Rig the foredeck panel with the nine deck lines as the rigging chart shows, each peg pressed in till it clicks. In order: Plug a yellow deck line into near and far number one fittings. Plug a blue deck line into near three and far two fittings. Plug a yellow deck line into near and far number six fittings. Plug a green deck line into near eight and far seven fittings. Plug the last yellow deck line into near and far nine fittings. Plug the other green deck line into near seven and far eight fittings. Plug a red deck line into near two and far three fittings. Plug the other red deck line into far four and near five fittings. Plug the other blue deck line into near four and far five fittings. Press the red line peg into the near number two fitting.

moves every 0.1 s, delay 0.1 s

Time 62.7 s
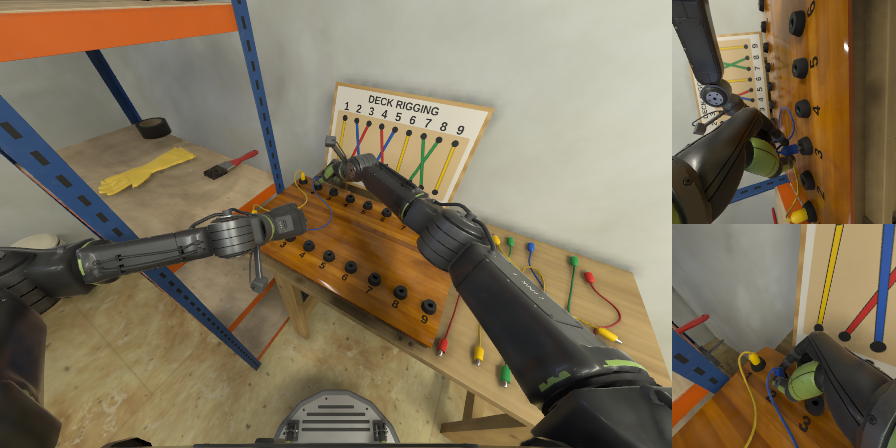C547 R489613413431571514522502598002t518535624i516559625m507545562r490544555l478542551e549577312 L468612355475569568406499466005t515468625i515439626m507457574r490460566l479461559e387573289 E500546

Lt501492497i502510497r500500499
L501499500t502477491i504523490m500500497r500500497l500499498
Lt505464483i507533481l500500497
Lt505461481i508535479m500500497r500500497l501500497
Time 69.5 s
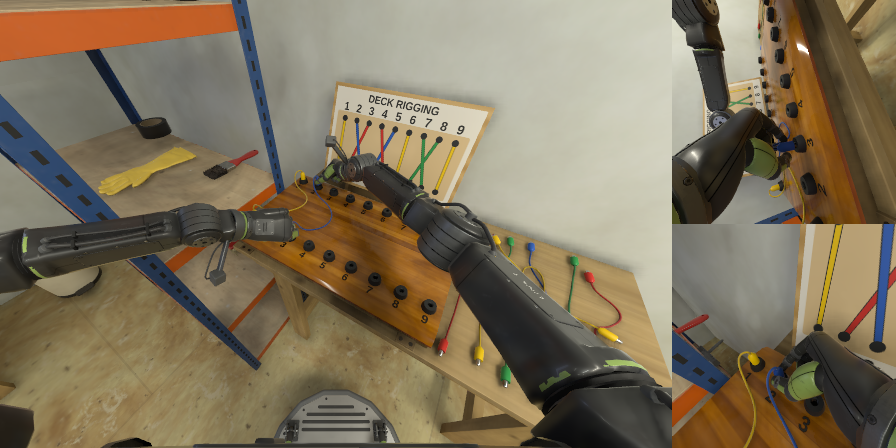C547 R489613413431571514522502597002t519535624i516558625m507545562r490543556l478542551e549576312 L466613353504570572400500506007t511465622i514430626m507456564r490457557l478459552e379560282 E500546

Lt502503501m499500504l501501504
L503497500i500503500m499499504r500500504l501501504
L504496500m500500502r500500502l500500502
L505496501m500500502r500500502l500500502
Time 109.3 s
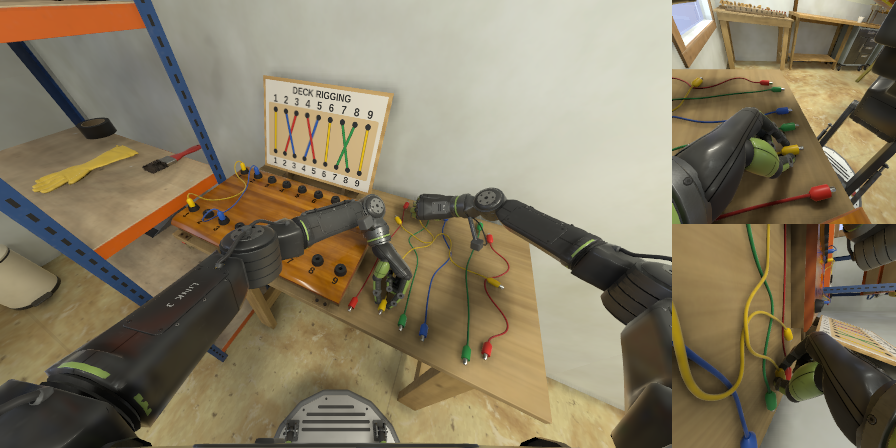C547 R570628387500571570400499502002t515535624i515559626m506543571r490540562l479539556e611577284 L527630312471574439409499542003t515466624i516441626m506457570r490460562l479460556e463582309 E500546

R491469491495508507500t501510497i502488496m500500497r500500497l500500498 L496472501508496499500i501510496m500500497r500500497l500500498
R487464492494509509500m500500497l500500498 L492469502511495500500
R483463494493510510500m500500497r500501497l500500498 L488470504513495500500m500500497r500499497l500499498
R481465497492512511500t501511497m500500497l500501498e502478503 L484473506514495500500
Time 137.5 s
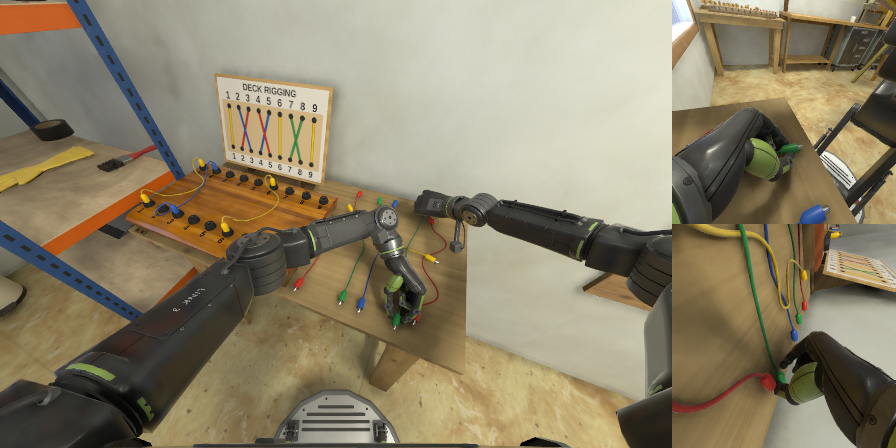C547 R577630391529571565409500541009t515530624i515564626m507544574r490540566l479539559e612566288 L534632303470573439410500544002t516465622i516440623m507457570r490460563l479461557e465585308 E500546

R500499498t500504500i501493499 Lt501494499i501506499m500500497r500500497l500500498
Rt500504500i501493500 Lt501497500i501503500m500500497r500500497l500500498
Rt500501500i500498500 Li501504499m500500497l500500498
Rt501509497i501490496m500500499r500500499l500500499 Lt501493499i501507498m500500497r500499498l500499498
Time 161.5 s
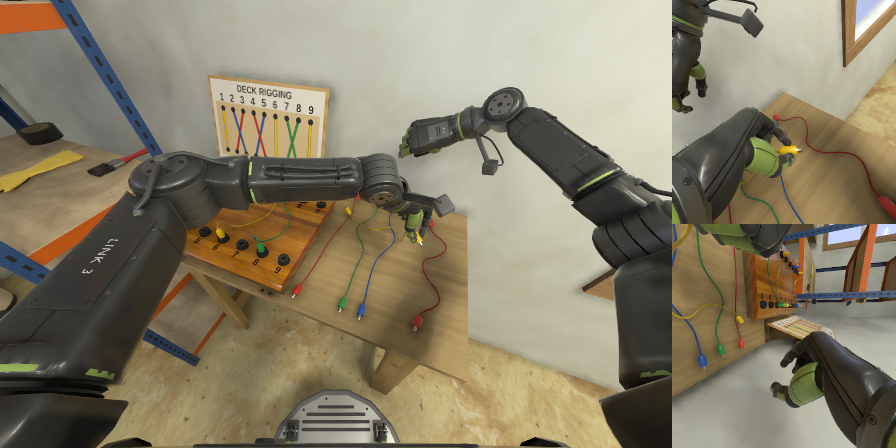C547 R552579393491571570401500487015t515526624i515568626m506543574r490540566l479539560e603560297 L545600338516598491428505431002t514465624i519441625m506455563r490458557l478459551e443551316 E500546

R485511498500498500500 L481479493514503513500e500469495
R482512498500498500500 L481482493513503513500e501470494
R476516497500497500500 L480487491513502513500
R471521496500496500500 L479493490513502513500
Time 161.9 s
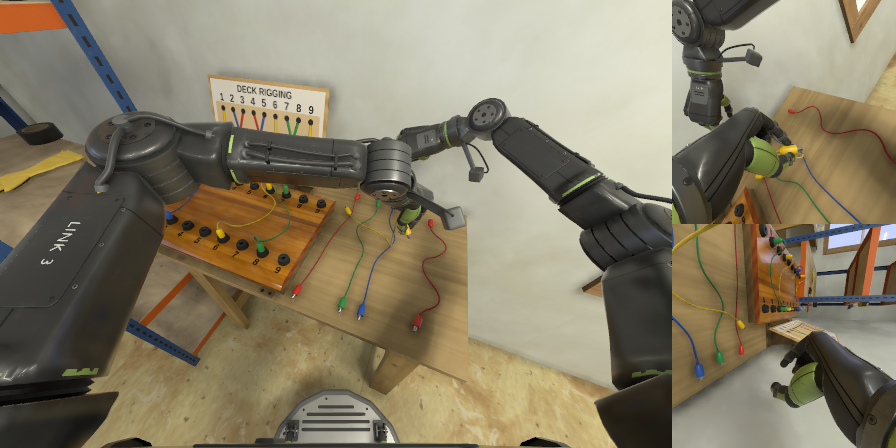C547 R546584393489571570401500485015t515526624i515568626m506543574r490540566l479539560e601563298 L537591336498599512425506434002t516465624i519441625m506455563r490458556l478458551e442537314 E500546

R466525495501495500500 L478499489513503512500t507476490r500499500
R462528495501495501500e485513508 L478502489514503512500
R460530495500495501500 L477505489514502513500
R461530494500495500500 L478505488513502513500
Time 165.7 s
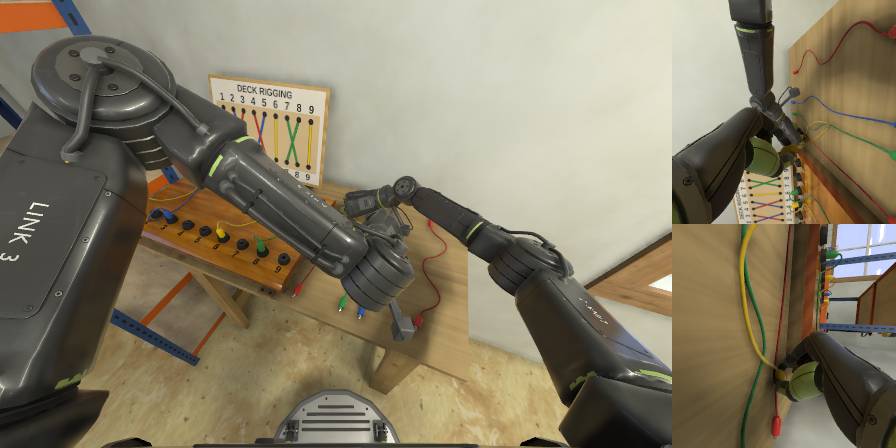C547 R514629391477571567405499467004t514532625i515560627m506543574r490540566l479539560e581586304 L513594328459569560417500444002t519465624i519441625m506455563r490457556l478458551e450523309 E500546

Rt502521493i504477491m500500497r500500497l501500497
R500498499t503527489i505471487
R499494497499501500500m500500497r500500497l501501497 L497498499
R497487495497503502500t503523492i504476490m500500497r500500497l501501497 L493498499500499500500
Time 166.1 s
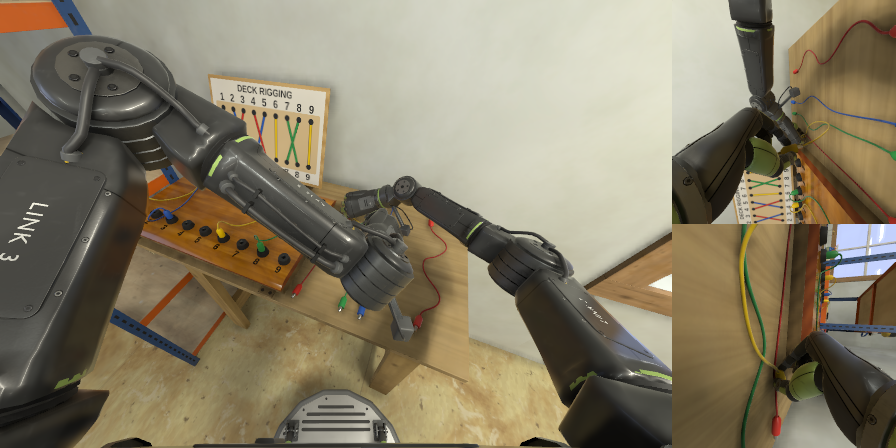C547 R514629391477571567405499467002t514534625i516558626m506543571r490540563l479539557e581586304 L513594328459569560417500444002t519465624i519441625m506455563r490457556l478458551e450523309 E500546

R495476492495506504500t502515495i502482493m500500497e511487500 L488497500500497500500
R494466491494509506500t502513497i500485495m500500497r500500497l500500498e514482500 L484496500500496500500
R493459491491510508500m500500497l500500498e512480501 L480495501501495500500
R492457493489511509500t503514496m500500497r500501497l500500498 L477495501501493500500
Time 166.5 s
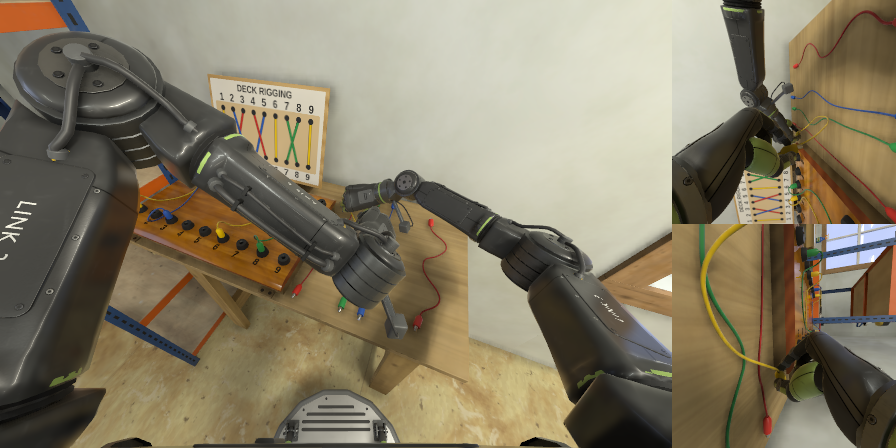C547 R512621388478574564403492476002t513533625i516558626m506543568r490540560l479540554e586581303 L509593329457569559419500441002t519465624i519441625m506455563r490457556l478458551e447522308 E500546

R492456497489512509500m500500497l500501498 L475495501500492500500
R492457499489513509500 L475495500500491500500
R493461501489513509500m500501498r500501499l500501499 L475495500500491500500
R493465501489513509500e500478504 L477495500500491500500
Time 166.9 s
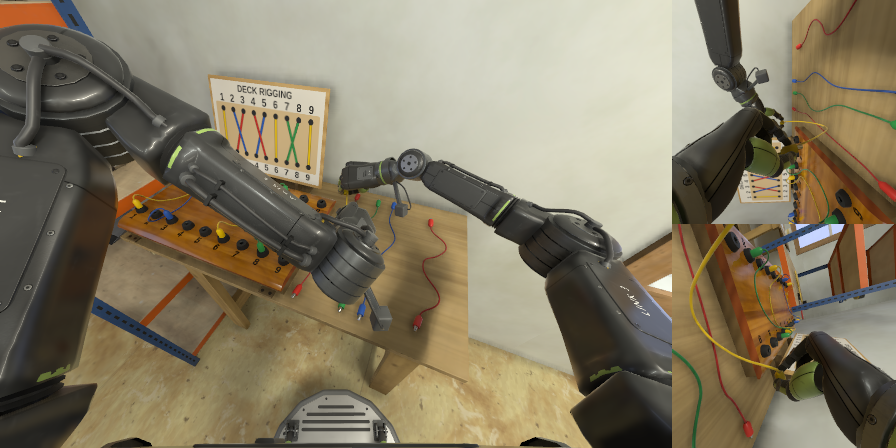C547 R509603386478580555403476496003t513533625i516558627m506544564r490541557l479541552e589572305 L498592329451568554427501432002t519465624i519441625m506455563r490457556l478458551e441521308 E500546

R493472501489512509500 L480496501500493501500
R494479500489512509500t502514496m500501499r499501499l500501499 L483497501500495501500e491496497
R495488500490513509500 L486498501500496500500
R496494500490513509500 L489499501500497500500
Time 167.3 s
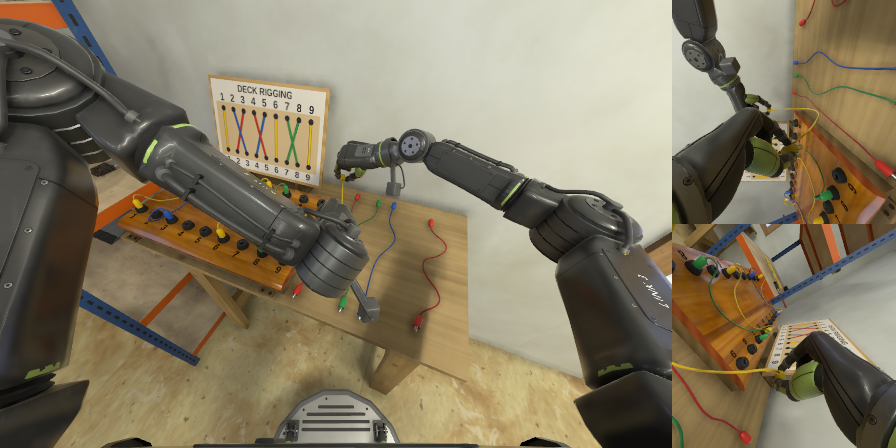C547 R507591387476585546409464518003t513533625i516558627m506545563r490542557l478541551e589564306 L490590330445568548434500425002t519465624i519441625m506455563r490457556l478458551e436519307 E500546

R496498500489512509500 L490499501500498500500
R496498500489512509500 L490499501500498500500
R495498500489513509500 L490499501500498500500
R495498500489513509500 L490499501500498500500
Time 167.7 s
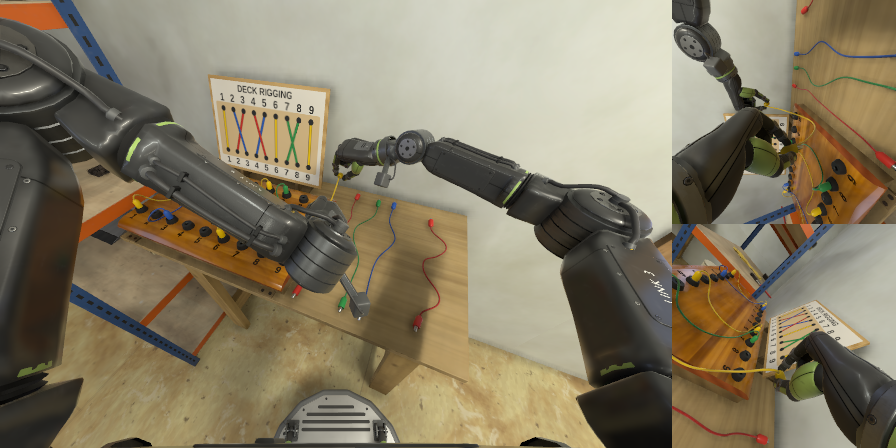C547 R505590387471588537420457541004t513533625i516558627m506545563r490542556l478542551e589562306 L485590331443568546437500422002t519465624i519441625m506455563r490457556l478458551e432519306 E500546

R495498500489513509500e498492501 L490499501501498500500
R496499500489513509500 L490499502501498500500
R496498500490512510500t501514496r500501500e499491501 L490500502500498500500
R496499499489512509500e499492501 L490501501500498500500
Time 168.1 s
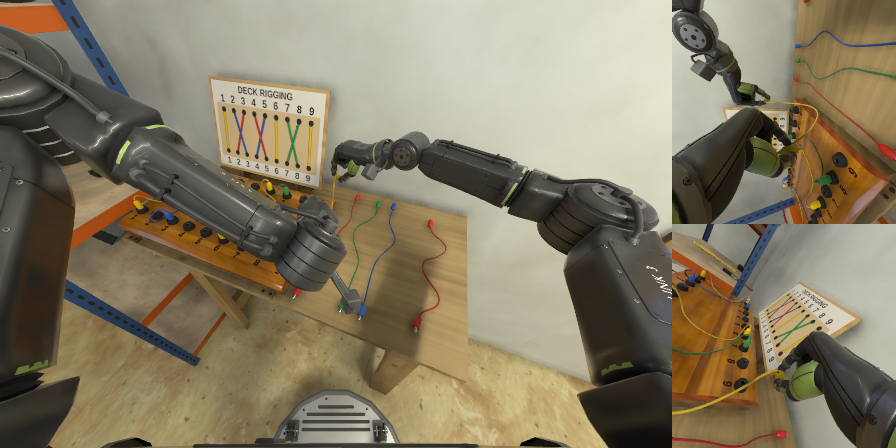C547 R503591388465589529436455562004t513533625i516558627m506545563r490542556l478542551e589559306 L481591332442568545439501420002t519465624i519441625m506455563r490457556l478458551e429520306 E500546

R496498499489513509500 L490499500500498500500
R496497499489513509500 L490497501500498500500
R497499500489513509500 L490499502500498500500
R496499500489513509500 L490499502500498500500
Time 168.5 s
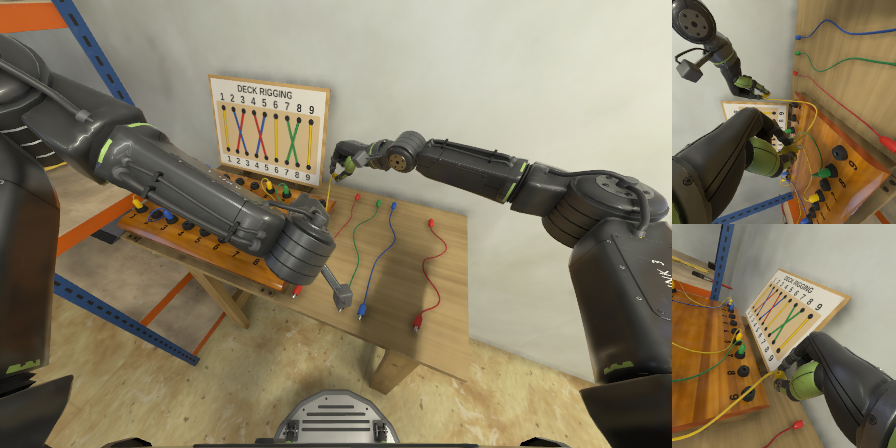C547 R502589388457588522455458579004t512533625i516558627m506545563r490543556l478542551e589556307 L477590333441568543442500419002t519465624i519441625m506455563r490457556l478458551e425520305 E500546

R496499500489513510500 L491500501500498500500
R496499500489513510500 L491499501500498500500
R497499499489512509500 L490499501500497500500
R497500499489512509500 L490500501e494499497
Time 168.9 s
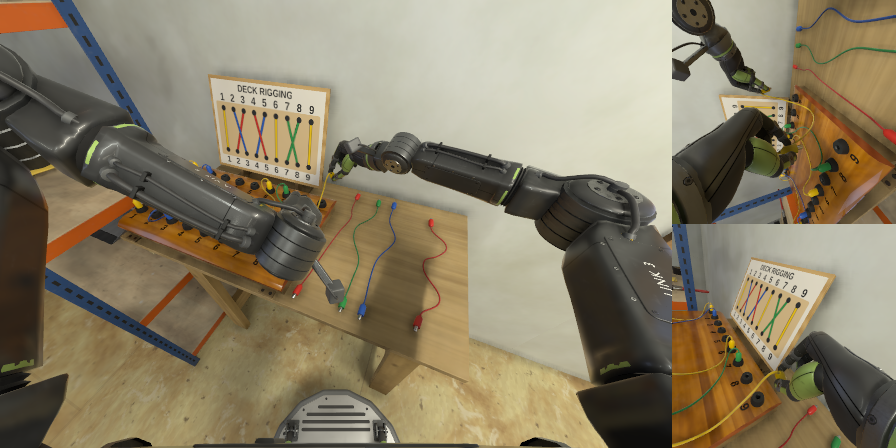C547 R500589388448584517478467592004t512533625i516558627m506545563r490543556l478542551e588558307 L473591334439568541444500417002t519465624i519441625m506455563r490457556l478458551e422520304 E500546

R498504499489513509500 L491505501500498500500
R499509499489513509500e495508502 L493510501501497500500
R500516499489513509500e496511501 L494517501500497500500
R502521498490512509500e499515499 L496522501500497500500
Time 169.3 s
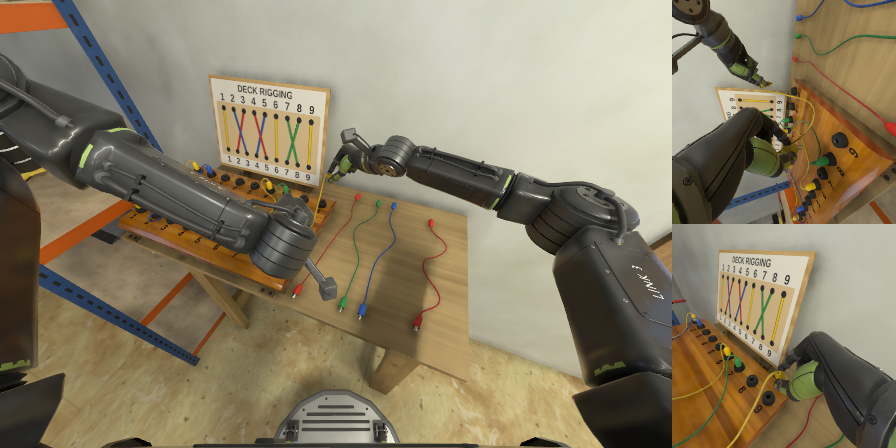C547 R499592388440578514499481598004t512533625i516558627m506545563r490543556l478542551e586562308 L469593335438568538448500415002t519465624i519441625m506455563r490457556l478458551e420521304 E500546

R503524497491511508500 L497524500500497500500
R503520497492509507500 L498521500501497500500
R502515497494507505500 L499515499
R501510498496505503500 L499510499500499500500
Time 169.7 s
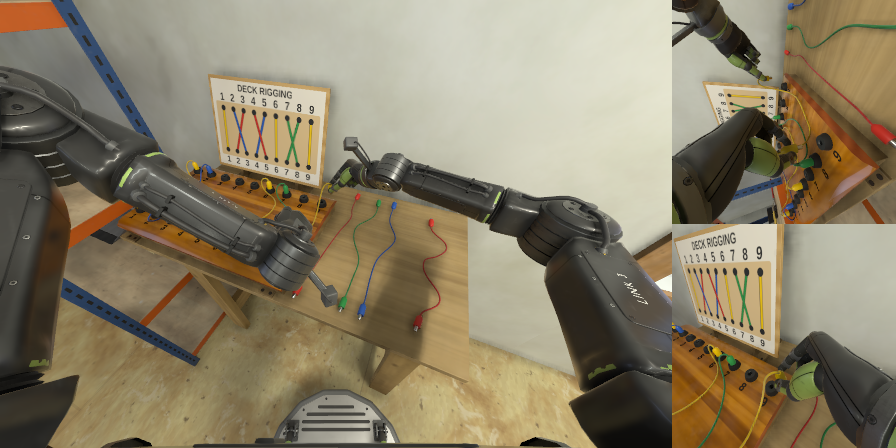C547 R500601387432572514517496599004t512533625i516558627m506545563r490543556l478542551e586568307 L467603335436568536452501413002t519465624i519441625m506455563r490457556l478458551e423528308 E500546

R500506498 L499506499
R499503499 L499504499
L500502499
R500500499
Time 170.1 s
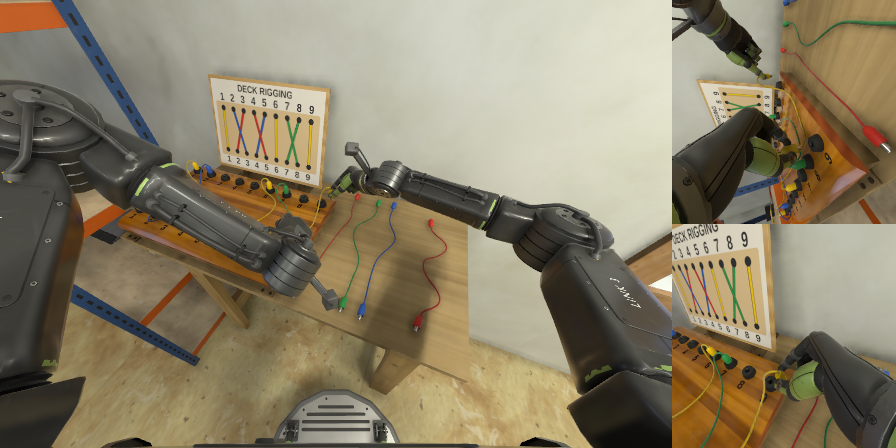C547 R500605387431571515521500598004t512533625i516558627m506545563r490543556l478542551e586571307 L467607335436568535452500412002t519465624i519441625m506455563r490457556l478458551e424531309 E500546

hold
hold
Rt501514496
hold
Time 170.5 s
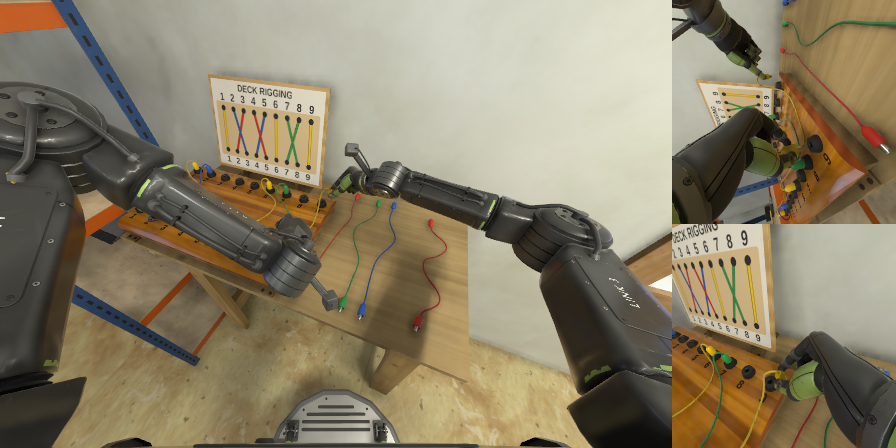C547 R500605387431571515521500598004t512533625i516558627m506545563r490543556l478542551e586571307 L467607335436568535452500412002t519465624i519441625m506455563r490457556l478458551e424531309 E500546

hold
hold
hold
R492501501498500501500 L501501498500500502500
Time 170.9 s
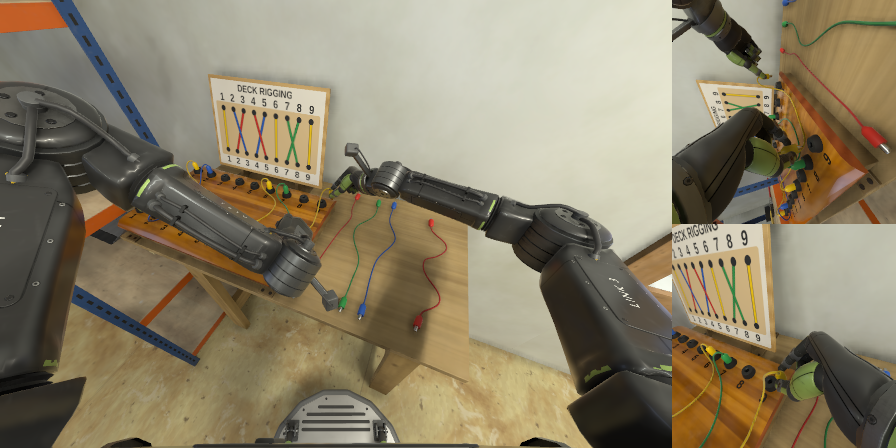C547 R500605387431571515521500598003t511533625i516558627m506545563r490543556l478542551e586571307 L467607335436568535452500412002t519465624i519441625m506455563r490457556l478458551e424531309 E500546

R484504504495500503500 L502503497501500504500
R482505505494500503500 L503505497501500505500
R484506505495500502500 L502506498501500504500
R490506502 L501506498e509503503
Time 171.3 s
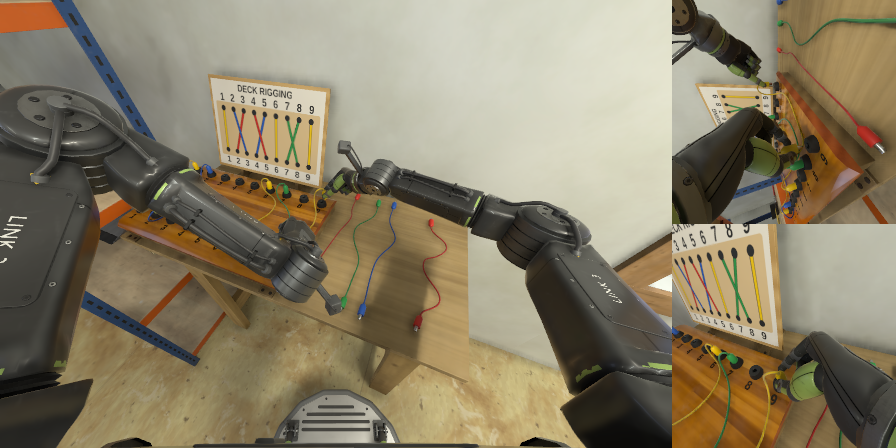C547 R494607389429569510521508598003t510533625i516558627m506545563r490543556l478542551e581572309 L468609335432564536452499412002t519465624i519441625m506455563r490457556l478458551e428532311 E500546

R497506499 L500506498500500501500
R500505498 L500505498
R501505499 L499504498
Rt502517495i503483494
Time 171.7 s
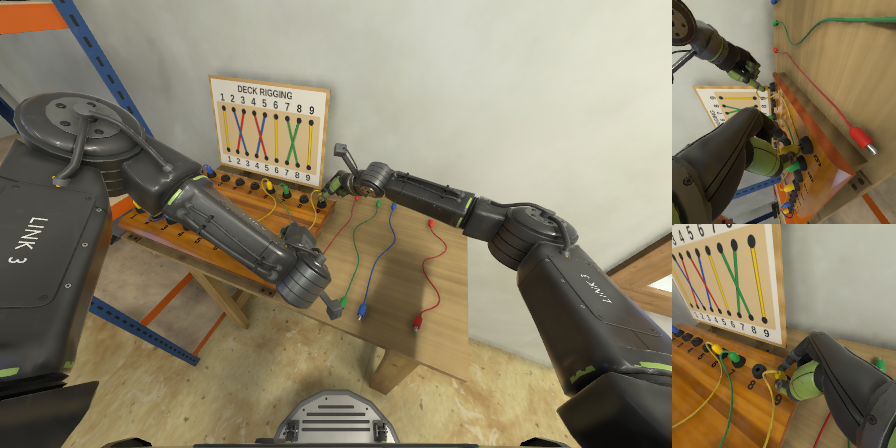C546 R492609390428569509521509597004t511533625i516558627m506545563r490543556l478542551e578573310 L468611335431563536452498412002t518465624i519441625m506455563r490457556l478458551e430534312 E500546

R500504499t502519493i503481492
Rt502522492i504479491 Lt503477491i501523490
Rt503524491i504477490
Rt504530487i505473487 L499501499t504474489i502526488
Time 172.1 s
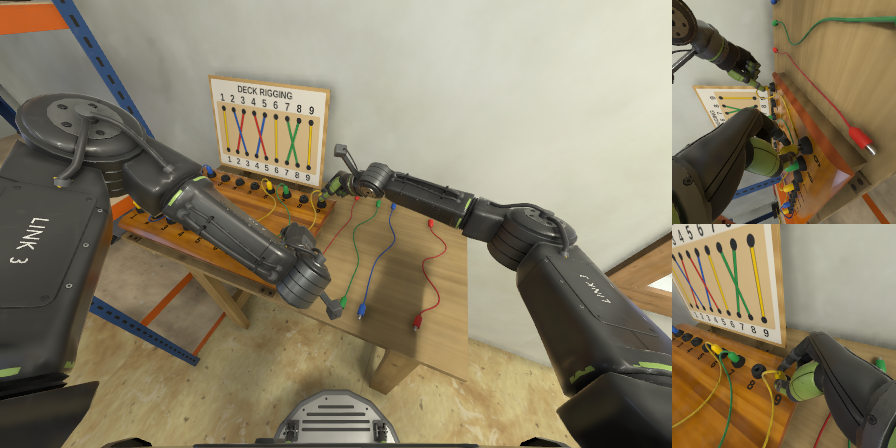C546 R492610390428569509520509598003t512533625i518557626m506545563r490543556l478542551e577573310 L468612335431563536452498412002t518465624i518441625m506455563r490457556l478458551e430534312 E500546

R500502499t504534485i503470485 L499501499t505471487i504527487
R500502499499501499500i503469484 L500502499i505528487
R500504498499502499500i505469484 L499503498
R500507498500503499500t506533485 L499504498i506527487
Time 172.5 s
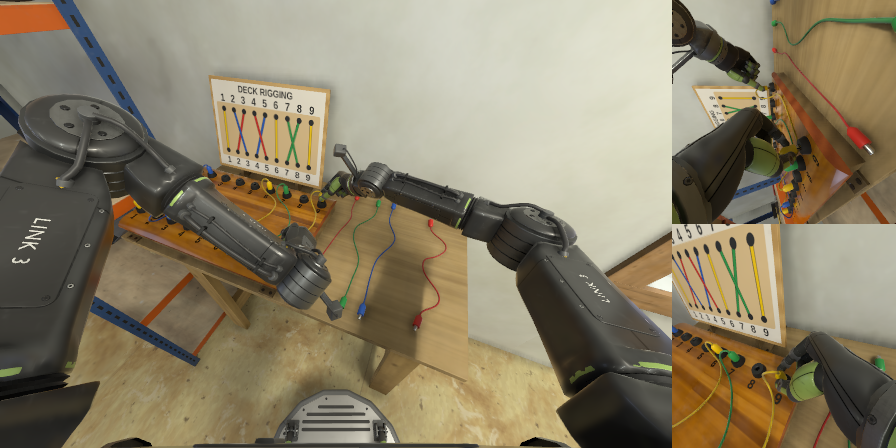C546 R492610390428569509521509597002t511534624i517557626m506545562r490543556l478542551e577573310 L468612335431563536452498412002t518465624i516441625m506455563r490457556l478458551e431534313 E500546

R500508498500506499500e498504500 L498505499
R500509498499510499500e497504500 L498505499
R500508498499512499500e495507500 L497505499499500499500
R500508498499512499500e494507500
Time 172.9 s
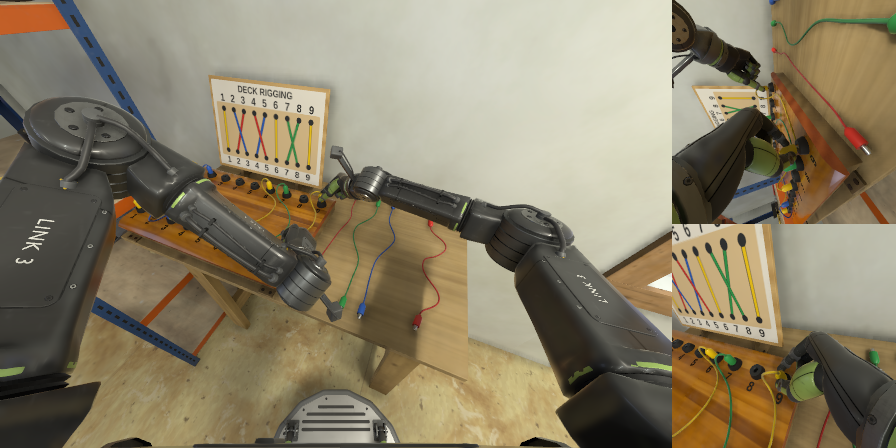C546 R492610390429569517531509595002t510534624i517557626m506545562r490543556l478542551e577574310 L468612335431563536452498412002t518465624i516441625m506455563r490457556l478458551e431535313 E500546

R500508499500508499500 Lt504471487
hold
R501507500499501499500
Rt507533485
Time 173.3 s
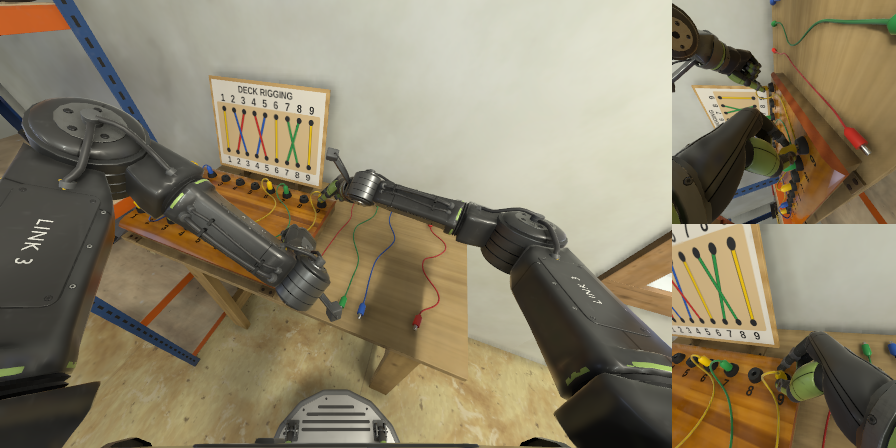C546 R492611390431569523540509591002t511534624i517557626m506545562r490543556l478542551e575576310 L468613335432564536452499412002t518465624i516441625m506455563r490457556l478458551e430535313 E500546

hold
Rt508537482i506465481 Lt504467484i507531484
R501508499500501500500t509539480i507463478 L498505500t504465482i507534481
R501509499t509540480 L498506500499499501500t504464482
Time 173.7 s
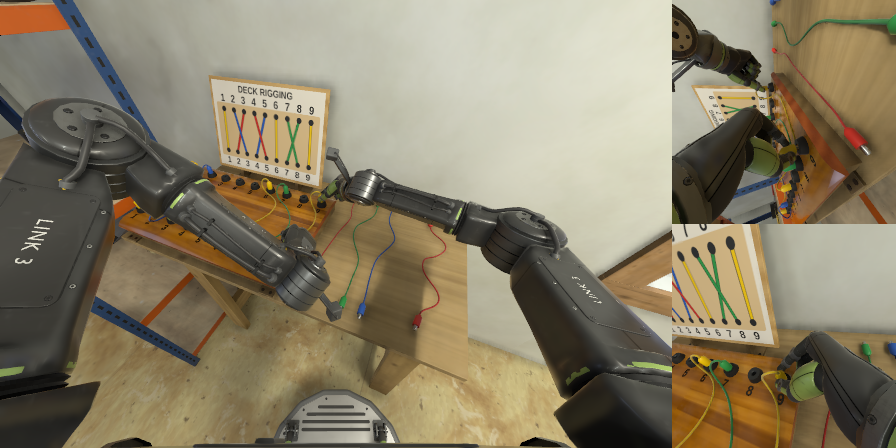C546 R492611390431569523540509591002t511534624i517557626m506545562r490543556l478542551e575575310 L468613335432564536452499412001t517464624i516441625m506455563r490457556l478458551e430535313 E500546

R501509499500503500500i507462478 L498507500t505464481
R501509499500505500500t509540479 L497507500
R500511499500508499500 L496508499i508535480
R499513499500510499500 L495508499
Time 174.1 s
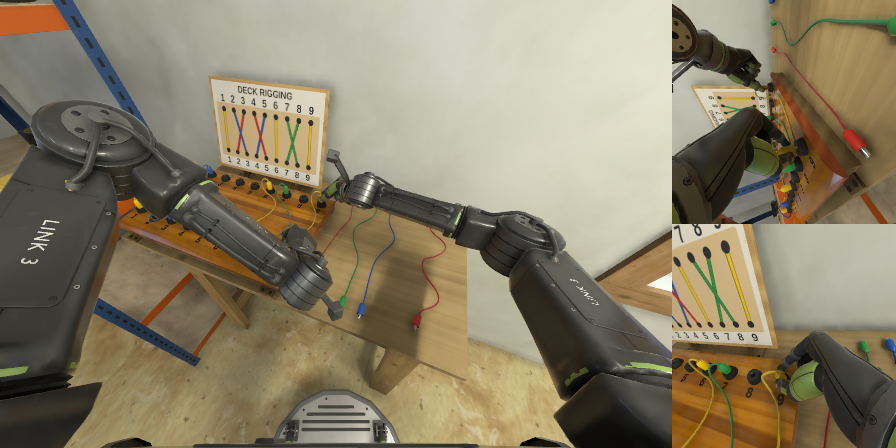C546 R492611390431567528544508589002t512534624i517557626m506545562r490543556l478542551e575577310 L468613335431563536453499412001t515464624i516441625m506455563r490457556l478458551e431536314 E500546

R499513499499511499500 L495509499498500500500
R499514499499510498500t508539480i508461476 L494509499
R499513499499507498500 L494509499t506465482
hold
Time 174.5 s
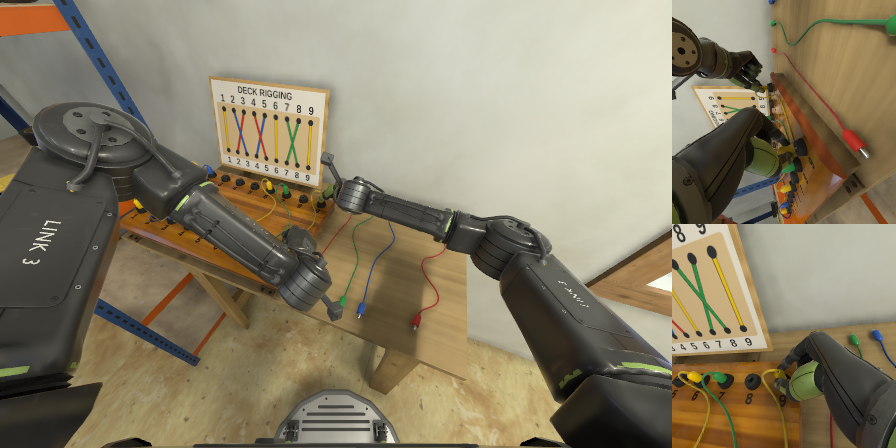C546 R492612390436567538556507582002t513534624i517558626m506545562r490543556l478542551e572580310 L468614335431563536453499412000t514463623i516440625m506455563r490457556l478458551e431536314 E500546

R499510500
L495508498498500500500
hold
hold
